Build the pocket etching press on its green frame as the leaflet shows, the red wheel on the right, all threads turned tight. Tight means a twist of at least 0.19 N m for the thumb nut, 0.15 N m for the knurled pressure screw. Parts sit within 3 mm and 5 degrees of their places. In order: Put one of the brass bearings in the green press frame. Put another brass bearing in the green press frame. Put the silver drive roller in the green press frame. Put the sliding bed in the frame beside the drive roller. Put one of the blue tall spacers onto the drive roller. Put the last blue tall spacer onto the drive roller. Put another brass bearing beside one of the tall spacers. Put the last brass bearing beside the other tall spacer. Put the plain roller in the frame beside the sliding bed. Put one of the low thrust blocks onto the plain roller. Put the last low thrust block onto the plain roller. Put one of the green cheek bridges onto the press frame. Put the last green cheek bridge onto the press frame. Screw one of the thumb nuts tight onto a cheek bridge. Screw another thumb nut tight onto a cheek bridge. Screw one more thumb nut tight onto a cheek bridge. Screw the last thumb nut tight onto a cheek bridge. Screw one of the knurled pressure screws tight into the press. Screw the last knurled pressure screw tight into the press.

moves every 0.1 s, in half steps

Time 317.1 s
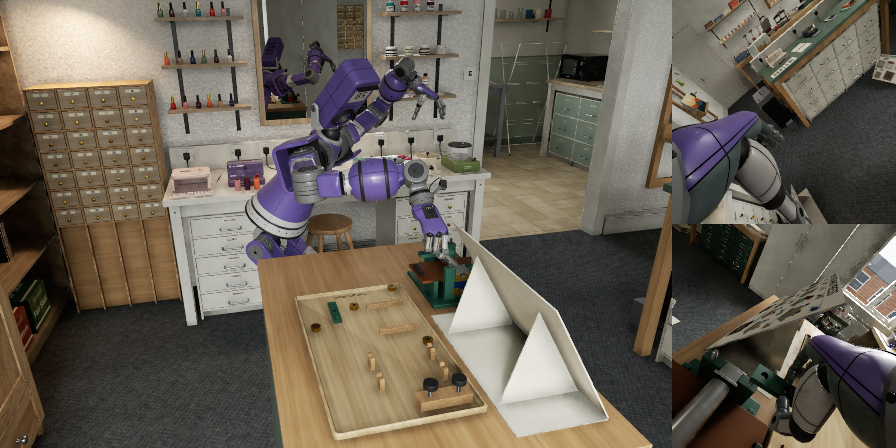C522 R565646546500600499526499403009t517530607i518563608m507544563r490543556e483606581 L593596770500600500400500496096t515512623i521394624m504394625r487393622e542600815

R599504517500510500500
R565520509
R531532504
R506526499
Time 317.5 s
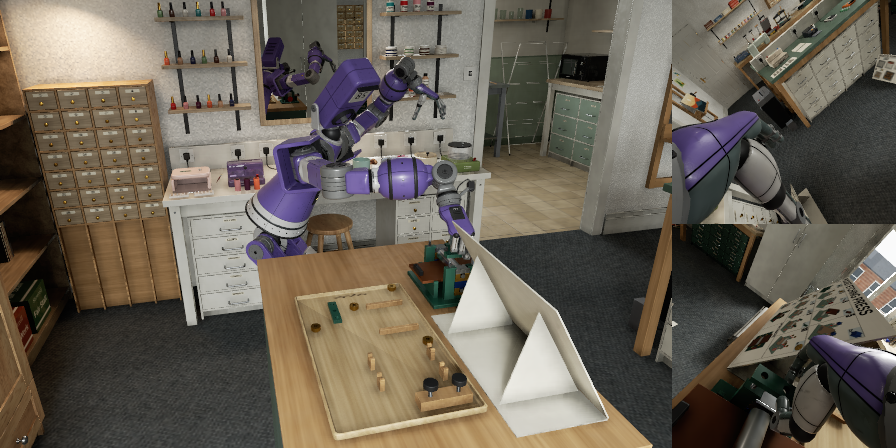C522 R580649549500600500521500402009t517530607i518563608m507544563r490543556e499606585 L593596770500600500400500496096t515512623i521394624m504394625r487393622e542600815

R500508498500500498500
hold
hold
hold
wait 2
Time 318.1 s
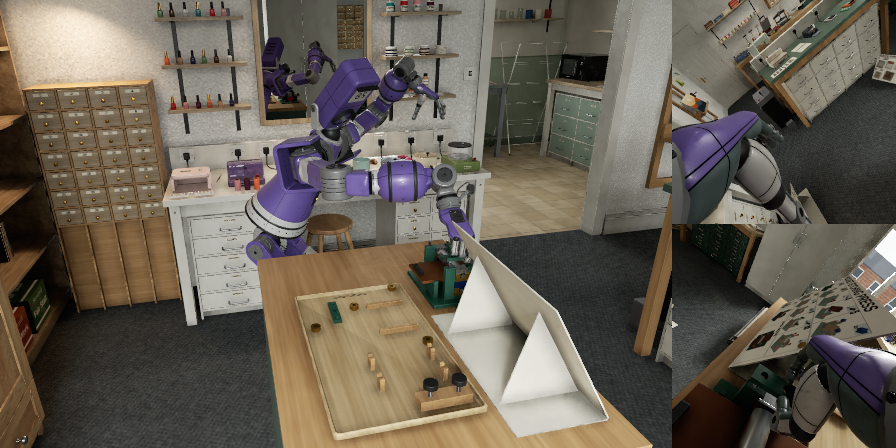C522 R580651548501600500521499402009t517530607i518563608m507544563r490543556e499607585 L593596770500600500400500496096t515512623i521394624m504394625r487393622e542600815

R500502500
R500506500
R500508500
R500508500
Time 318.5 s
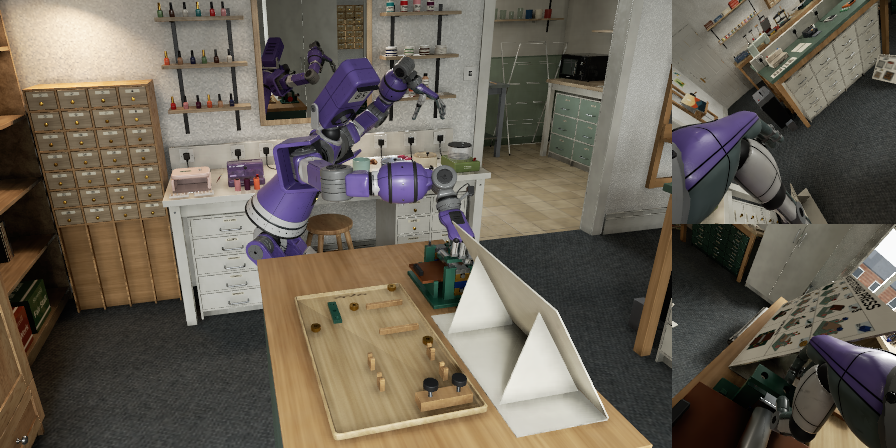C522 R580653548501600500521499402009t517530607i518563608m507544563r490543556e499608585 L593596770500600500400500496096t515512623i521394624m504394625r487393622e542600815

R500508500
R500508500
R500508500
R500510500
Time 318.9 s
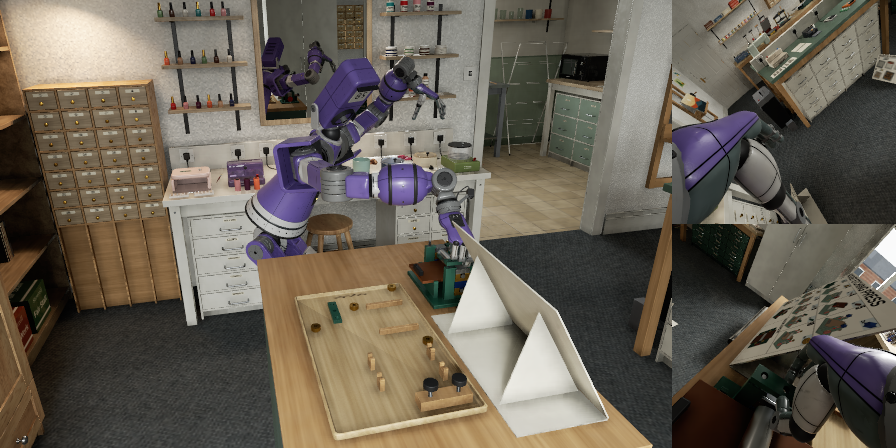C522 R580654548501600500521499402009t517530607i518563608m507544563r490543556e499608585 L593596770500600500400500496096t515512623i521394624m504394625r487393622e542600815

R500510500
R500508500
hold
hold
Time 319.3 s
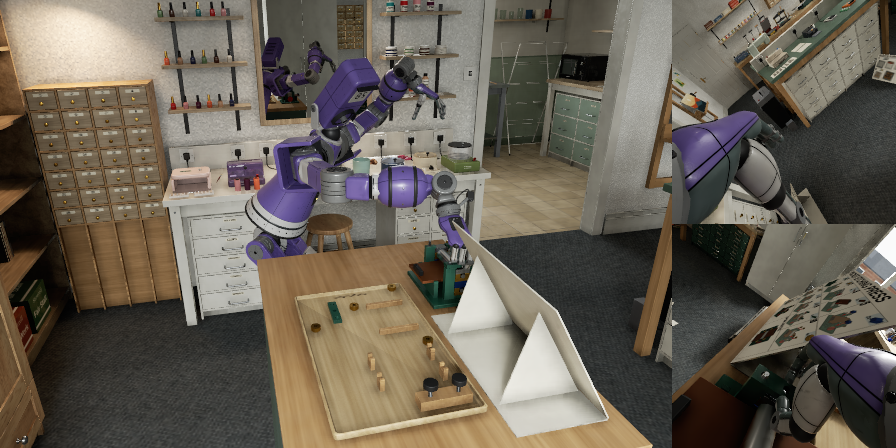C522 R580656548501600500521500402009t517530607i518563608m507544563r490543556e499609584 L593596770500600500400500496096t515512623i521394624m504394625r487393622e542600815

hold
Rt500504498i501495498
Rt500501500i500499500
R500496500t500499500i500501500
Rt500498500i500502500
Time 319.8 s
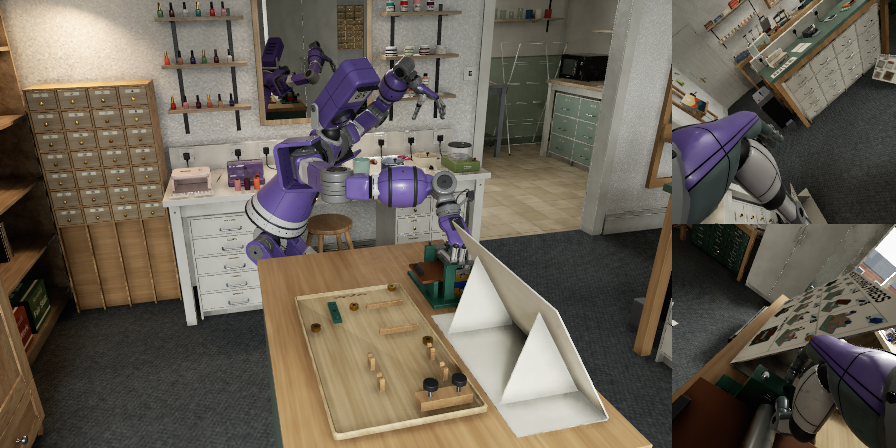C522 R580656548501600500521499402010t517529607i518564608m507544563r490543556e499609584 L593596770500600500400500496096t515512623i521394624m504394625r487393622e542600815

Rt500497499i500502499
Rt500497500i500503500
Rt499497500i499504500m500500502r500499501
Rm500499506r500499505
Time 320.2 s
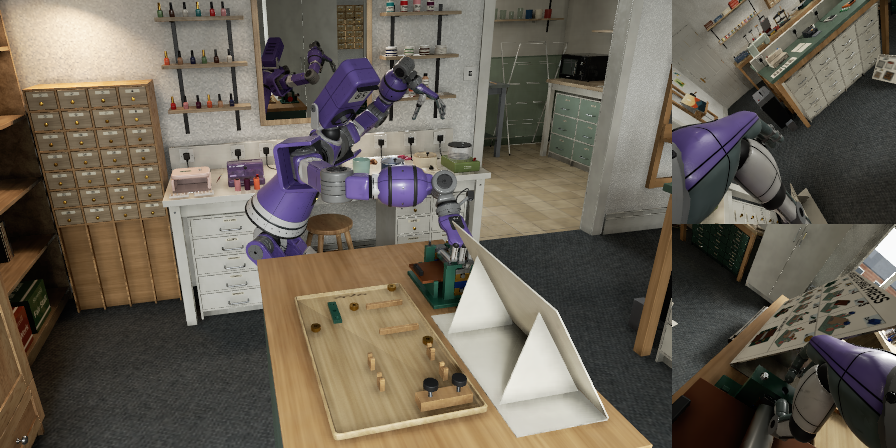C522 R580656548501600500521499402015t517526607i517567608m507544563r490542556e499609584 L593596770500600500400500496096t515512623i521394624m504394625r487393622e542600815

R498496502t500498500i500503500m500500506r500499505e500488500
R498476500t500498500i500503500m500500506r500499506e498484500
R491456498500494500500m500500505r500499505
R455458491500476500500m500500504
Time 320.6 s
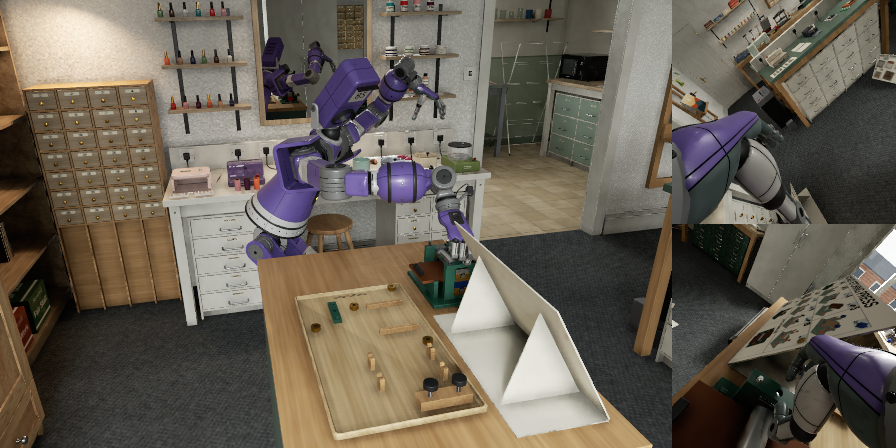C522 R579651548501600500523499403019t517523607i517570608m507544571r490541564e498606584 L593597770500600500400500496096t515512623i521394624m504394625r487393622e542600816

R417474484500458500500r500500502
R396500478500448500500r500500501
R389518477500442500500m500500501
R390528479500440500500
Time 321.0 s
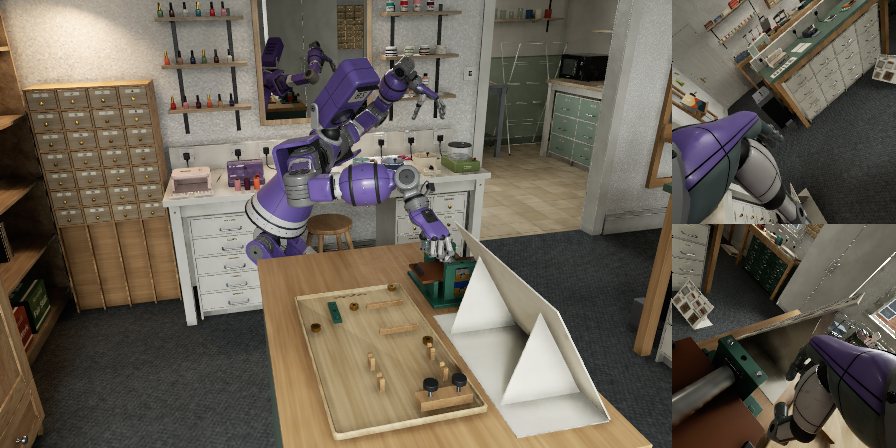C522 R559650544501600499556499417019t517523607i517571608m507544574r490540566e471610580 L593596770500600500400500496096t515512623i521394624m504394625r487393622e542600816

R394532481502442500500
R391536477502444502500
R389536477500444502500
R389536477500444500500e422522526 Le500498500
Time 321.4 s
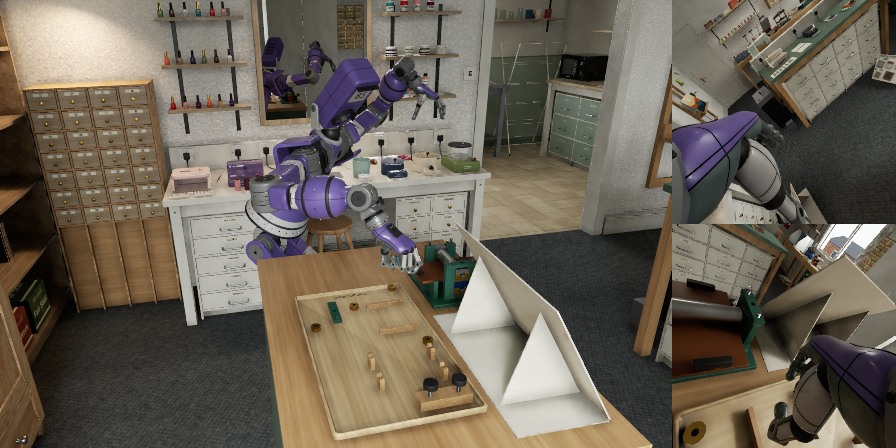C522 R536657540500600499585500448019t517523607i517571608m507544574r490540566e448614584 L593596770500600500400500496096t515512623i521394624m504394625r487393622e542600816

R392538479502444500500
R394538479502442500500
R396538478500444502500
R398536480500446502500
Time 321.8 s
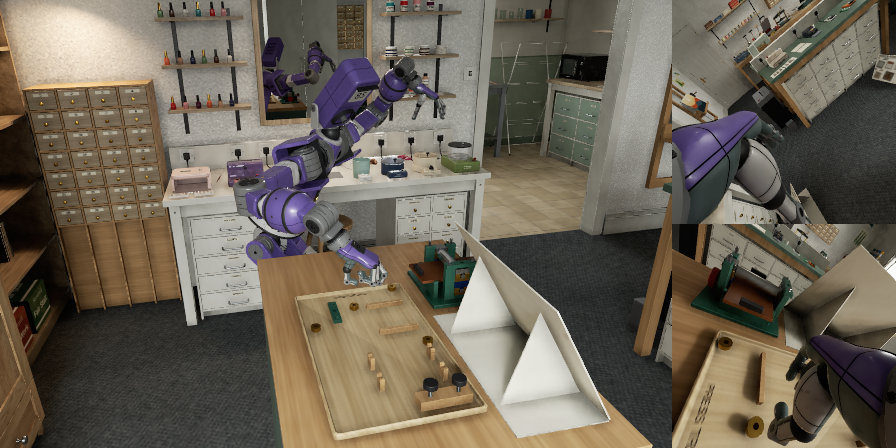C522 R513665536500600500599500487019t517523607i517571608m507544574r490540566e437618588 L593596770500600500400500496096t515512623i521394624m504394625r487393622e542600816

R407532482500450500500
R426524486500460500500
R451516490500472500500
R476510495498484502500
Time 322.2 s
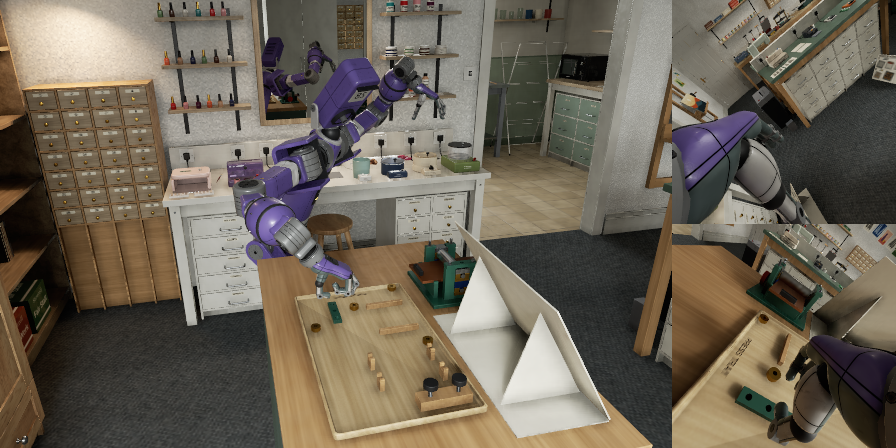C522 R498670533501600500599499515019t517523607i517571608m507544574r490540566e437619588 L593596770500600500400500496096t515512623i521394624m504394625r487393622e542600816

R492504500
hold
R500500500
R502504500
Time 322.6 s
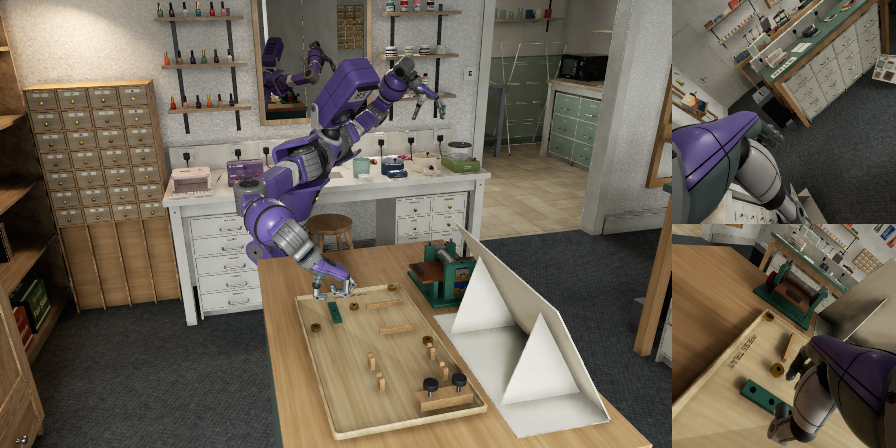C522 R496671532500600500598500519019t517523607i517571608m507544574r490540566e437619588 L593596770500600500400500496096t515512623i521394624m504394625r487393622e542600816

R500518498e504510499
R499532496502502500500
R499538496
R500538500
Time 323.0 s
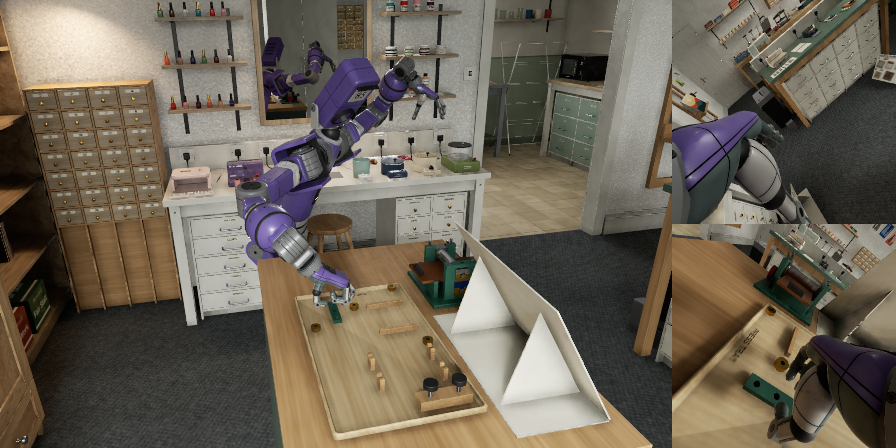C522 R496675532500600501598500518019t517523607i517571608m507544574r490540566e439620588 L593596770500600500400500496096t515512623i521394624m504394625r487393622e542600816

R500536500
R500530500
R500518500
hold
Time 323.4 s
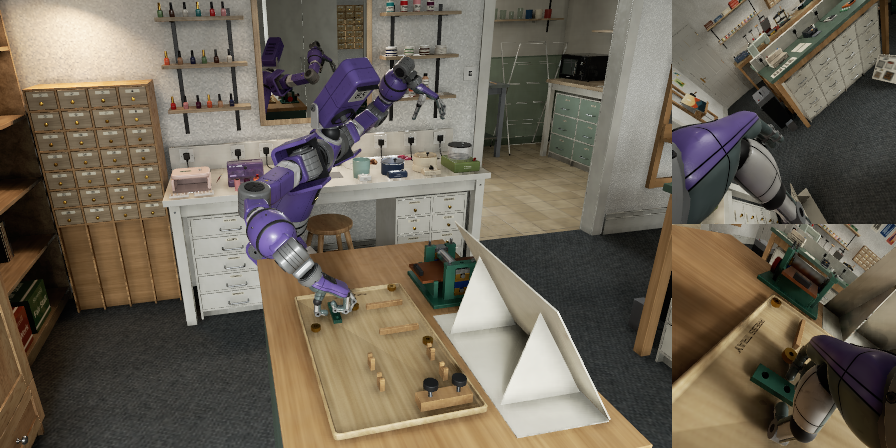C522 R496682532500600501598500519019t517523607i517571607m507544574r490540566e440620587 L593596770500600500400500496096t515512623i521394624m504394625r487393622e542600816

hold
Rt501503500i500497500
Rt501505500i500495500
hold
Ri500495501
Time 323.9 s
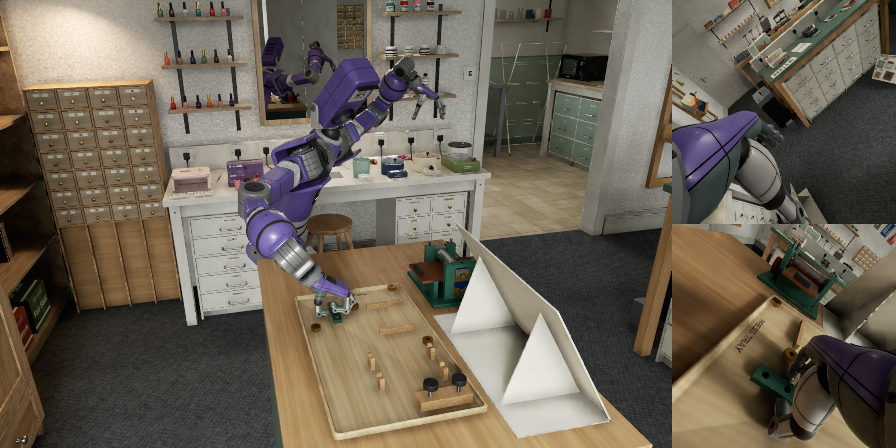C522 R496682532500600500598500519014t517526606i517567607m507544574r490540566e439620587 L593596770500600500400500496096t515512623i521394624m504394625r487393622e542600816

Rt500502500i500496500
Rt500502500i500495500
Rt500503500i500501500
Rt500500499i500499500
Rt500502499i500496499m500500499r500500499
Rt500505498i501493498m500500497r500500497
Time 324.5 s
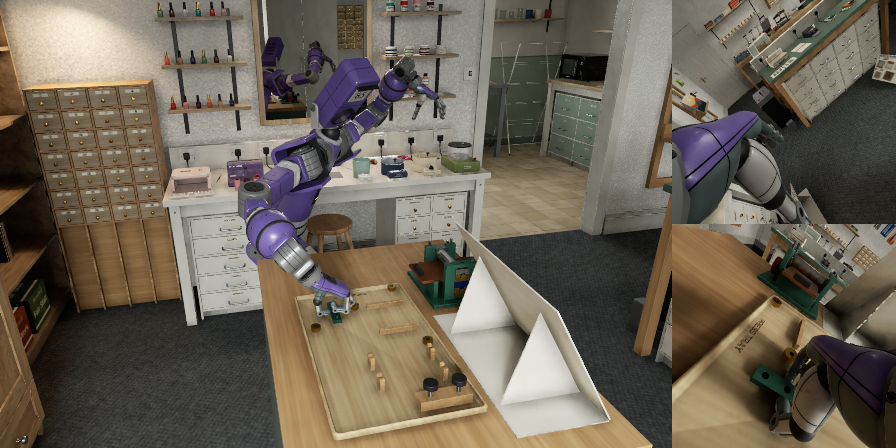C522 R496682532500600500598500519010t517529606i518563607m507544574r490540566e439620587 L593596770500600500400500496096t515512623i521394624m504394625r487393622e542600816

Rt500506497i501493497
Rt501507497i502492497m500500497r500500497
Rt501507497m500500497r500500497
Rm500500497
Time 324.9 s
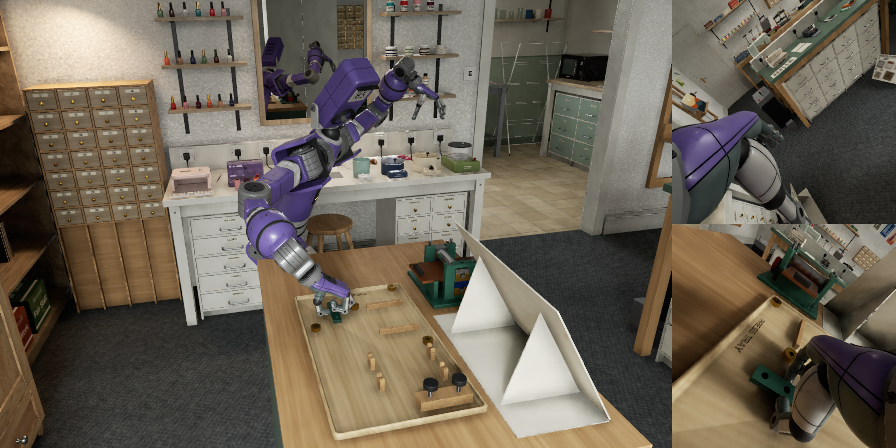C522 R496682532500600500598500518009t518530606i518563607m507544570r490540562e439620587 L593596770500600500400500496096t515512623i521394624m504394625r487393622e542600816

Rm500500497r500500497
R500498500
R500478500m500500497r500501497
R505452503500502500500
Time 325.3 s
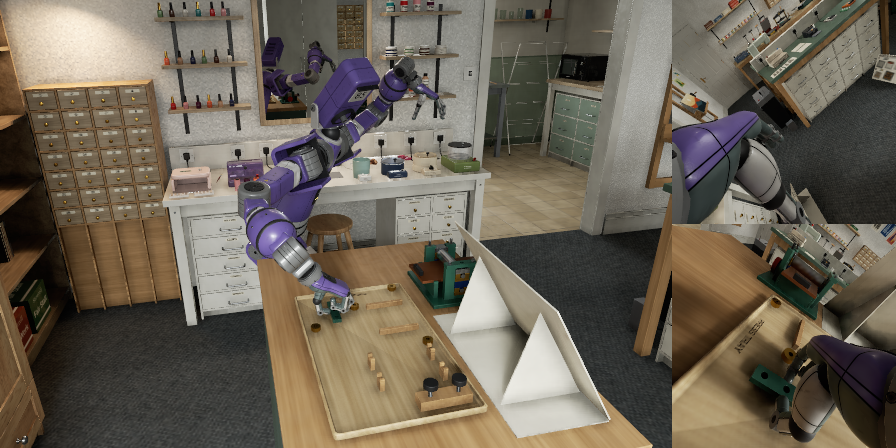C522 R496681532500600500598500518008t518530606i519563608m507544566r490541558e439620587 L593596770500600500400500496096t515512623i521394624m504394625r487393622e542600816

R531438520500516500500m500500497r500501498
R559434537500532502500
R575444548500544502500
R584454554500550500500m500501499r500502499e482496510
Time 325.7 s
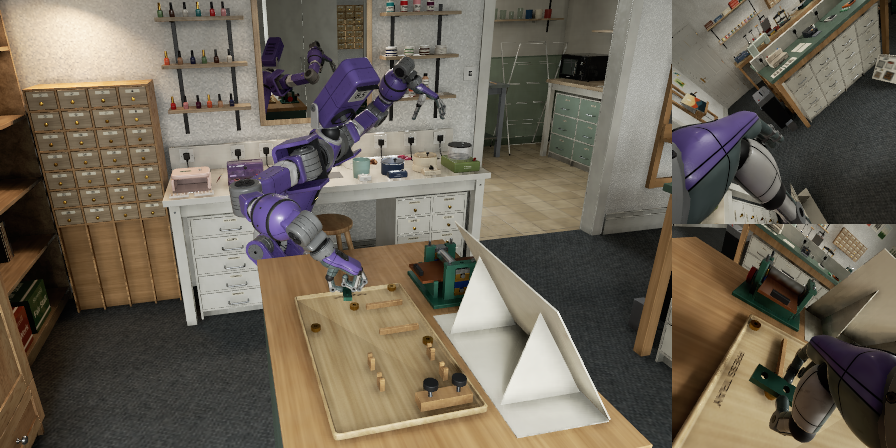C522 R506668539499600500600501497008t518530606i519563608m507544564r490542556e433619590 L593596770500600500400500496096t515512623i521394624m504394625r487393622e542600816

R589458557500550498500
R592456559500552498500
R590460559502552498500
R592460559502552498500
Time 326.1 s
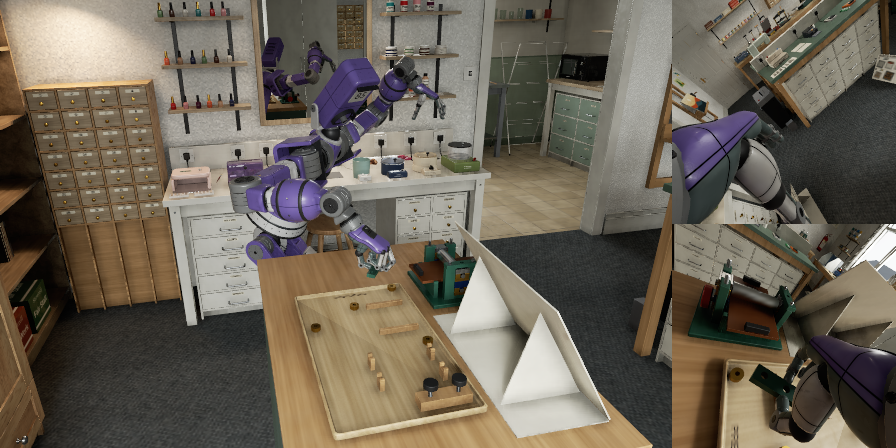C522 R526659551499600500592500460009t518530606i519563608m507545563r490544555e435616589 L593596770500600500400500496096t515512623i521394624m504394625r487393622e542600816

R589460557502552500500
R592458559500554500500
R592462559500554500500
R592468559500554500500
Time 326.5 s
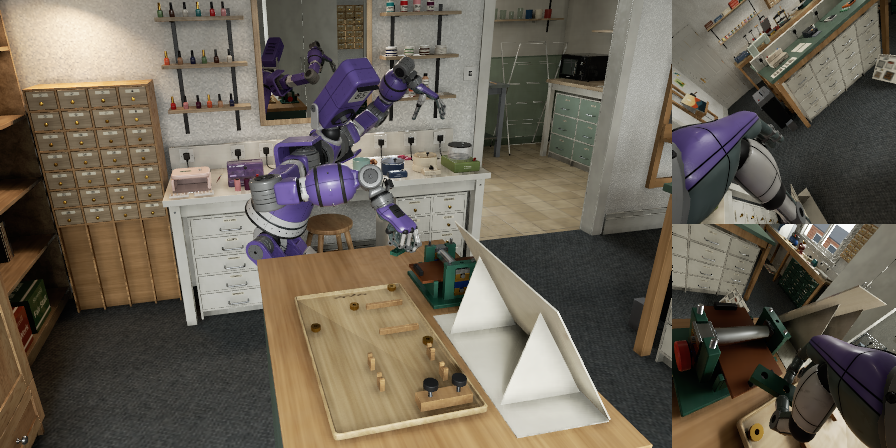C522 R546650564499600500569501428009t518530606i519563608m507545563r490544555e453613582 L593596770500600500400500496096t515512623i521394624m504394625r487393622e542600816

R592474561500554500500e637478481
R594482561500554500500e644474495 Le504500497
R591494557500552500500e643478510
R582506555500548500500e633486522
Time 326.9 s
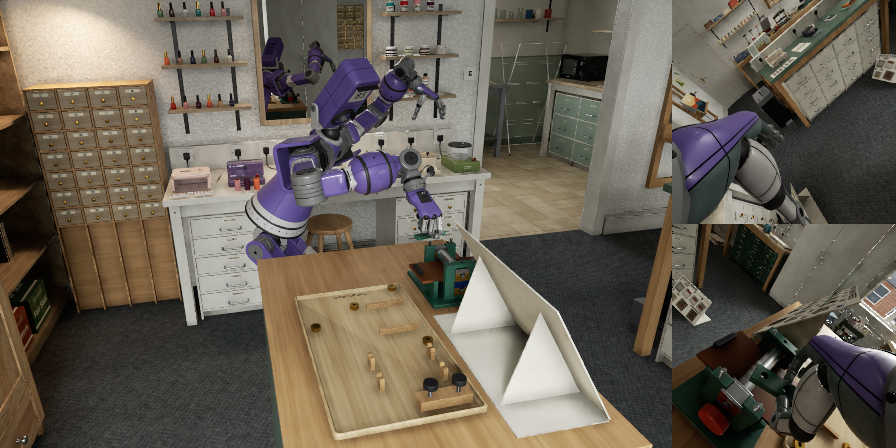C522 R565647577500600500536501407009t518530606i519563608m507545563r490544555e484608581 L593596770500600500400500496096t515512623i521394624m504394625r487393622e542601815

R555520538500532500500
R524530518500516500500
R505524503
hold
